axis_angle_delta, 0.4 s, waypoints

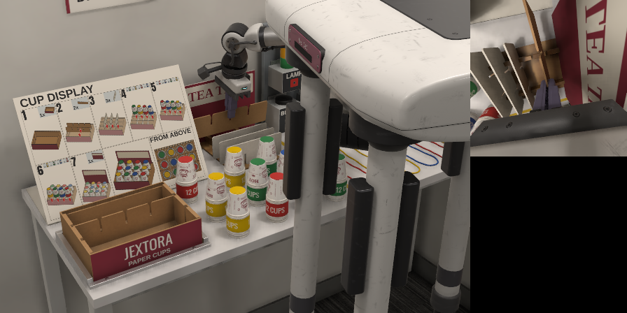R 807 128 103, 16 5 -99, 94 29 17, 2. Base. Camera -856 525 869, 86 -21 -47, -25 -97 -1

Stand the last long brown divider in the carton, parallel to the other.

position: -10.1 -1.9 8.0; rotation: -0.29 0.96 0.00 7.7; gripper: 0.4
base: 0.0 0.0 0.0
